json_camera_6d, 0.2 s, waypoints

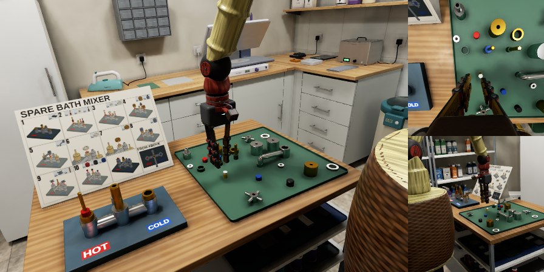R 51 67 800, 7 90 42, 88 -25 39, 26. Base. Camera 486, -7 -90 -42
{"arm": {"position": [0.051, 0.067, 0.800], "rotation": [-0.461, -0.343, 0.819, 0.884, -0.253, 0.392], "gripper": 0.026}, "base": [0.000, 0.000, 0.000]}

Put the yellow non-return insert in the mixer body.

{"arm": {"position": [0.065, 0.072, 0.811], "rotation": [-0.461, -0.345, 0.817, 0.884, -0.260, 0.389], "gripper": 0.026}, "base": [0.000, 0.000, 0.000]}
